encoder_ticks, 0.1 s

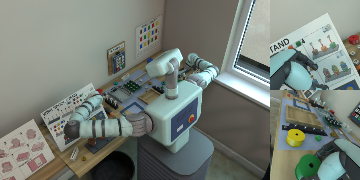R joints 9 73 -10 61 149 -98 -46, 352 -541 36, -24 20 -95, 64 76 0, 30, tips 13 9 104, 13 66 105, 5 37 54. L joints 75 74 -73 122 67 -69 114, 509 180 177, 5 -30 -95, -99 -17 0, 24, tips 12 -14 105, 13 -65 106, 5 -36 62. Torso joints 242. Base. Camera -566 881 1441, 52 -53 -67, -71 -70 0
2155,2878,1930,2742,3747,938,1526,30,13,9,104,13,66,105,5,37,54,2900,2884,1219,3440,2812,1265,3350,24,12,-14,105,13,-65,106,5,-36,62,242,0,0,2048

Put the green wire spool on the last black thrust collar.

2100,2912,1989,2841,3752,953,1587,15,13,20,103,14,55,103,5,38,53,2898,2884,1219,3440,2810,1266,3350,24,12,-14,105,13,-65,106,5,-36,62,243,0,0,2048
